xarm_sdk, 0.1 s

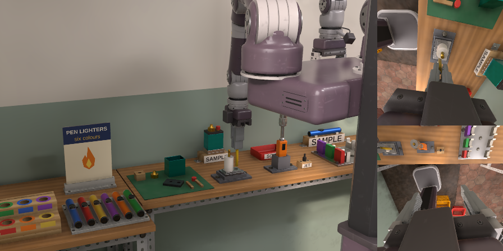R 294 -252 1126, 0 0 -100, 0 -100 0, 94. L 438 -23 912, 0 0 -100, 98 -18 -1, 8. Base. Camera -730 900 1408, 81 -51 -28, -54 -84 0
right.set_servo_cartesian([293.6, -252.2, 1125.7, -180.0, 0.1, 0.0])
right.set_gripper_position(850)
left.set_servo_cartesian([438.1, -22.6, 912.0, -179.7, 0.0, 79.9])
left.set_gripper_position(75)
base.move(0.0, 0.0, 0.0)

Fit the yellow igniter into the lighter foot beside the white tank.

right.set_servo_cartesian([293.8, -252.1, 1125.7, -180.0, 0.2, 0.0])
left.set_servo_cartesian([439.3, -21.1, 905.0, -179.7, 0.0, 79.9])
left.set_gripper_position(0)
